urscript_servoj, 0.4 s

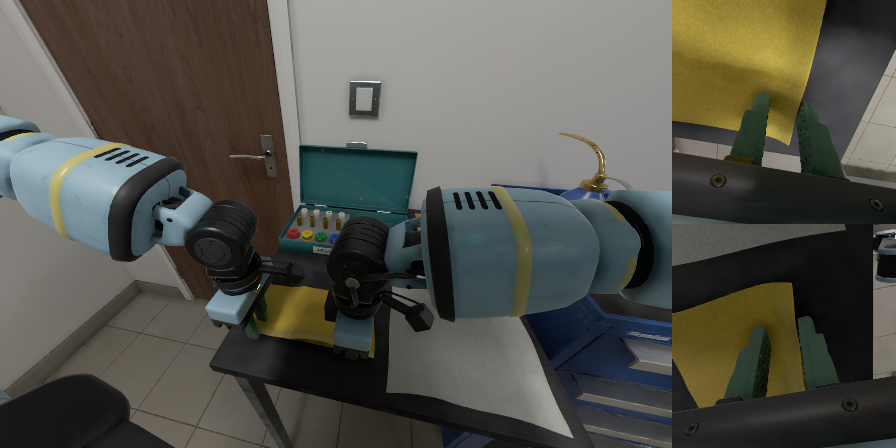R joints 138 1 -107 99 -74 71 -6, 408 70 23, 1 0 -100, -99 -16 -1, 24. L joints -15 131 40 134 102 -62 -13, 380 245 24, -1 -1 -100, -99 -14 1, 24. Torso joints 356. Base. Head 20 36. Camera 214 30 413, 76 28 -58, 34 -94 0
servoj([2.4172, 0.0095, -1.8653, 1.7220, -1.2977, 1.2440, -0.1051]) # right
rq_move(199) # right
servoj([-0.2672, 2.2824, 0.6911, 2.3307, 1.7850, -1.0761, -0.2313]) # left
rq_move(200) # left
set_torso([0.356])
set_base([0.000, 0.000, 0.0000])
set_head([0.3509, 0.6198])

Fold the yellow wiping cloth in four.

servoj([2.4569, 0.0162, -1.8649, 1.7927, -1.2805, 1.2237, -0.0527]) # right
servoj([-0.2279, 2.2638, 0.6884, 2.3975, 1.7841, -1.0857, -0.1873]) # left
set_base([0.000, 0.000, -0.0002])
